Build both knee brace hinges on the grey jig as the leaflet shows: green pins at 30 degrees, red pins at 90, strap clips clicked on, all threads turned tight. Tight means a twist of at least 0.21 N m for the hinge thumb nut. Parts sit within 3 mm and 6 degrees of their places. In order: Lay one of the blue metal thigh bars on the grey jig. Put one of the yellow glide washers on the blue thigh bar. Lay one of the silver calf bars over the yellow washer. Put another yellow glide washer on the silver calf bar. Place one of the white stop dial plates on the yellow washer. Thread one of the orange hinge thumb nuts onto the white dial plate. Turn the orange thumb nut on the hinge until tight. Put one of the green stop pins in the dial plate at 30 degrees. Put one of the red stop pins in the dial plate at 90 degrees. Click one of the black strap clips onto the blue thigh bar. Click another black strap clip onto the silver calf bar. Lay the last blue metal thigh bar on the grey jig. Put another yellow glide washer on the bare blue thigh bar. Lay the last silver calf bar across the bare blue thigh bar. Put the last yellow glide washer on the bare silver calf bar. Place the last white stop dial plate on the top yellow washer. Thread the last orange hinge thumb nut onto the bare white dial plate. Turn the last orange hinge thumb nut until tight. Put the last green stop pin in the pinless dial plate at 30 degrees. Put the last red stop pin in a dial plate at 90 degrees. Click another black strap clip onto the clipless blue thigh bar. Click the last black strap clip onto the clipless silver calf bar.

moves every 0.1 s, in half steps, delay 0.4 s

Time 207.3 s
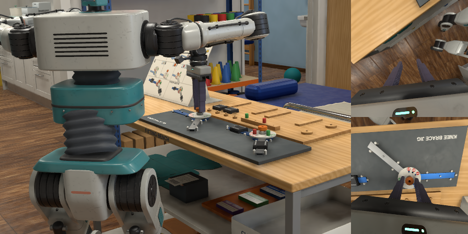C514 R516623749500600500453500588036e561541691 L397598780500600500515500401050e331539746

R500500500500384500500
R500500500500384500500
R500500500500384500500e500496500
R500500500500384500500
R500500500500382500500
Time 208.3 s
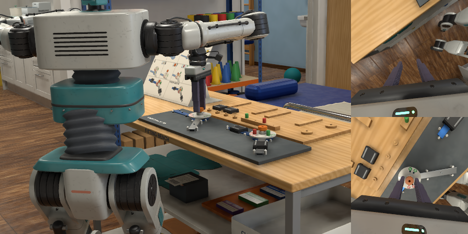C514 R516623749500600500470500404036e561541691 L397598780500600500515500401050e331538746

R500500500499384499500
R500500500499382499500e497496505
R500500500500384500500
R500500500500396500500
R500500500500414500464
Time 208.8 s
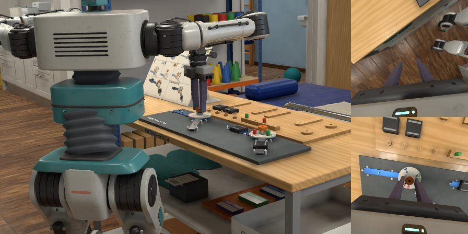C514 R516623749500600500573500431036e561541691 L397598780500600500515500401050e331539746

R500500500500450500500
R500500500500484500500
hold
hold
hold
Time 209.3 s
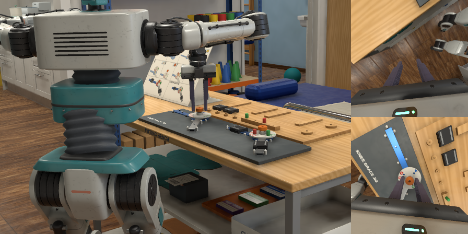C514 R516623749500600500600500509036e561541691 L397598780500600500515500401050e331538746

R500500500500506500500
R500500500500536500500
R500500500500572500500e499492501
R501500501500598500500
R500500500500610500500
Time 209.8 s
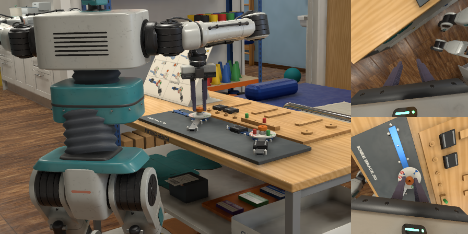C514 R516623749500600500600500509028e561541691 L397598780500600500515500401050e331538746

R500500500500616500500
R500500500500618500500
R500500500500616500500e500496500
R500500500500616500500
R500500500500618500500
